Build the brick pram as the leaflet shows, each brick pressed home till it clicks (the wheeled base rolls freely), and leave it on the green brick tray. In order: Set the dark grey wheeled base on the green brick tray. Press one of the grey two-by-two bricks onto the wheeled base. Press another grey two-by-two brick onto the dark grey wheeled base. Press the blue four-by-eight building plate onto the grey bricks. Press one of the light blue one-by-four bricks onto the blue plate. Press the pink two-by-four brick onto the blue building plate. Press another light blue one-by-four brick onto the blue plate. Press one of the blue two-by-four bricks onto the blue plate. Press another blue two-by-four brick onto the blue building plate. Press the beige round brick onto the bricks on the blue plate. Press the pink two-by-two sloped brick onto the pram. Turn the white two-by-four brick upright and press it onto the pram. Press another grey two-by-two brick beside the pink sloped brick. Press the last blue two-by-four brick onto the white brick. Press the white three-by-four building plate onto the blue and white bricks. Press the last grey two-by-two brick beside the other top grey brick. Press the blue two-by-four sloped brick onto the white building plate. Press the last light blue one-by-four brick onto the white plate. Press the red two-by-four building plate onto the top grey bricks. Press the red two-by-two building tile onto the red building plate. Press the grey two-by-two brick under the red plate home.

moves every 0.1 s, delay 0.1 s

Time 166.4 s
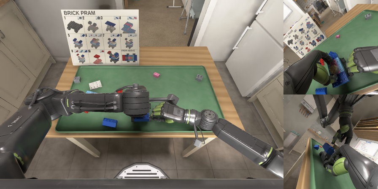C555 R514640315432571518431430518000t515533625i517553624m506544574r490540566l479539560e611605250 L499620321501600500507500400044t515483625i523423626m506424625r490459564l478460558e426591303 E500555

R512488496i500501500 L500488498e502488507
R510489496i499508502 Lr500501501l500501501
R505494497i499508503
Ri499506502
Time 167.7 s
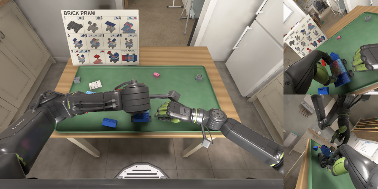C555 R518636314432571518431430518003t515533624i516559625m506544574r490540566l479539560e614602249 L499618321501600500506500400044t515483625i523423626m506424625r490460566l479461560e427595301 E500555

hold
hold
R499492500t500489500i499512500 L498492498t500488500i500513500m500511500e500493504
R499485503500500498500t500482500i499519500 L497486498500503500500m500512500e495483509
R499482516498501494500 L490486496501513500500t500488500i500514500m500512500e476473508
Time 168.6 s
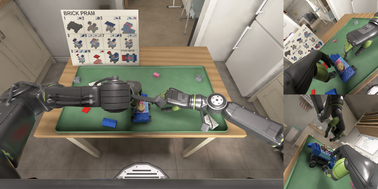C555 R518630330447583516420445524030t515516624i515578625m506544574r490540566l479539560e615591270 L491613318502600503471503404015t515469625i523440626m506438625r490460566l479461560e404582298 E500555

R500495556493507479500 L477502503509534494500t500497499i500501499m500501499r499500500l500499500e437484454
R500496557493508480500 L479509498512531490500t500491498i500504499m500504499r500499499l500500499e442488444
R500496557493509481500 L480517490514527487500t501488496i499505498m500505498r500500497l501500497e450493437
R500497556493509484500 L485525485516522483500r500500497l501500497e462500436
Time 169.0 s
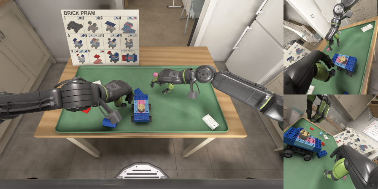C555 R519630354476596510411474537031t515515624i515578625m506544574r490540566l479539560e603582291 L482615318515598514432521430003t516461623i523444624m506442624r490460565l478461559e380577275 E500555

R501497557494509486500 L490529486517517479500t499508503i501495502m500497502r500500502l500500501e476507443
R501498550495507489500 L494530489515512479500t499511504i501494502r500500502l500500502
R501499540496505493500 L497527493512507482500r500500502
R501500533498504495500 L499524496510504484500r500500501l500500501
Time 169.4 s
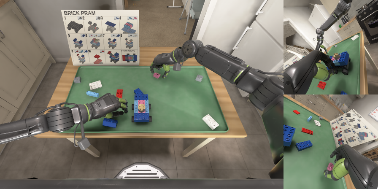C555 R521629377495600502413495549031t515515624i515578625m506544574r490540566l479539560e586576306 L479627314546584529429554455008t515464624i523441625m506441625r490460565l479461558e375583254 E500555

R501504523499503497500 L500520497508502488500
R501508512500502498500 L500516498505501492500
R501508504 L501509498503500495500
hold
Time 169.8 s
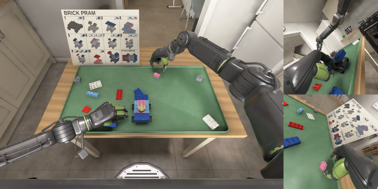C555 R521632386500600500415500552031t515515624i515578625m506544574r490540566l479539560e577576309 L479635313559573535437569463011t515466625i523440625m506440626r490460566l478461559e379594245 E500555

L501500499
hold
L501499499
hold
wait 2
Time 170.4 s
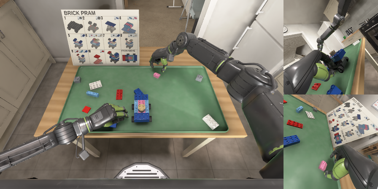C555 R521632386500600500415499552031t515515624i515578625m506544574r490540566l479539560e577576309 L479636313560572536438570463011t515466625i523440625m506440626r490460566l478461559e379594245 E500555

hold
R502499499
L502498499
hold
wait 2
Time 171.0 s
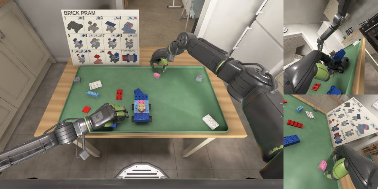C555 R521632386500600500415499552031t515515624i515578625m506544574r490540566l479539560e577576309 L479635313560572536438570463011t515466625i523440625m506440626r490460566l478461559e379594245 E500555

R501506498
R501514498
R501520498
R501521498
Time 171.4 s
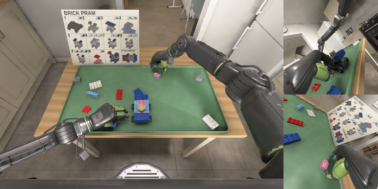C555 R521638386500600500415499552031t515515624i515578625m506544574r490540566l479539560e575578309 L479635313560572536438570463011t515466625i523440625m506440626r490460566l478461559e379594245 E500555

R501517498
R500509499
R500503499
hold
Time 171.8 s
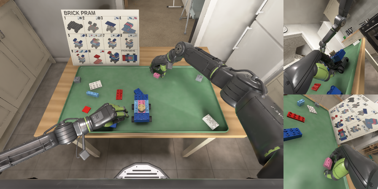C555 R521643386500600500415499552031t515515624i515578625m506544574r490540566l479539560e574581308 L479635313560572536438570463011t515466625i523440625m506440626r490460566l478461559e379594245 E500555

hold
Rt500506500i500495500
hold
Rt500506500i500495500
Rt500505500i500495500
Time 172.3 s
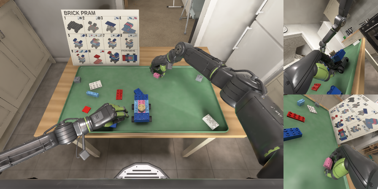C555 R521643386500600500415499552023t515521625i515574625m506544574r490540566l479539560e574581308 L479635313560572536438570463011t515466625i523440625m506440626r490460566l478461559e379594245 E500555

Rt500504500i500495500
Rt500504500i500495500
Rt500504500i500495500
Rt500505500i500495500
Rt500505499i501495499
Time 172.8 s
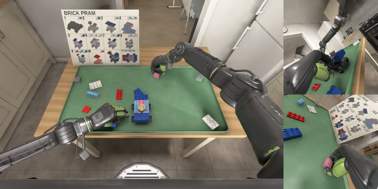C555 R521643386500600500415499552016t515525625i515569626m506544574r490540566l479539560e574581308 L479635313560572536438570463011t515466625i523440625m506440626r490460566l478461559e379594245 E500555

Rt501514496i502486496m500500498r500500498l500500498
Rt502522493i503478493m500500497r500500497l501500497
Rt502524492i503477492m500500497
R501495499t502524492i503476492m500500497r500500497l501501497 L503501500
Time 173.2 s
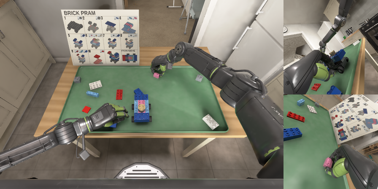C555 R521643386500600500415499552014t515527624i515568625m506544571r490540563l479539557e574581308 L479635313560572536438570463011t515466625i523440625m506440626r490460566l478461559e379594245 E500555

R501489499m500500497r500500497 L507505501
R501477499500499500500m500500497l500500498 L509508502
R501464498500497500500m500500497r500500497l500500498 L510509503
R500451497500495500500e509476507 L509508503
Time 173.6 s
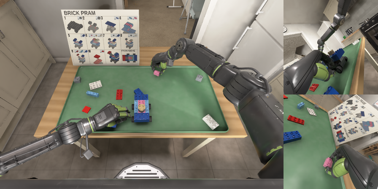C555 R522634386500600501414499551014t515527624i515568625m506544568r490540560l479540554e577577309 L483639315560572536438570463011t515466625i523440625m506440626r490460566l478461559e382598247 E500555

R499443495499492500500m500500497r500501497l500501498e507472506 L506507502
R494449483499489500500e511477502 L502506500
R487467465500487501500m500500497l500501498 L501505499
R482484451500486500500m500501498r499501499 L501504499
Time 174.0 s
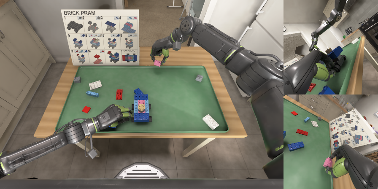C555 R519614378500600500407499537014t515527624i515568625m506544564r490541558l479541552e583568309 L484642315560572536438570463011t515466625i523440625m506440626r490460566l478461559e384600247 E500555

R481494445500485500500 L501503499
R480498443499485500500
R479500443499486501500r500501499l500501499e514503492
R478500443499487501500e510503494
